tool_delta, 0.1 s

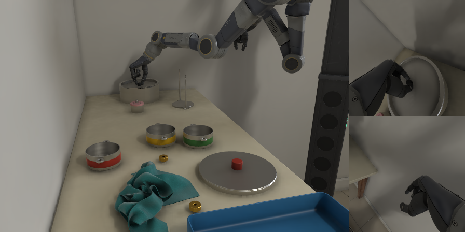R 334 180 1532, -2 100 3, -55 -4 83, 17, tips 15 25 124, 15 70 126, 6 43 74, -10 40 66, -21 39 59. L -181 319 1395, -3 100 0, 98 3 -19, 4, tips 17 -33 124, 17 -60 125, 7 -45 63, -10 -43 56, -22 -42 51. Base. Camera 404, -1 34 94, 100 3 0

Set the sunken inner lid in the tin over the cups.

R500500500500500500499t500500500i500500500m500500500r500500500l500500500 L500500504500500500496t502484494i502515494m500500500r500500500l501501500 B500500500
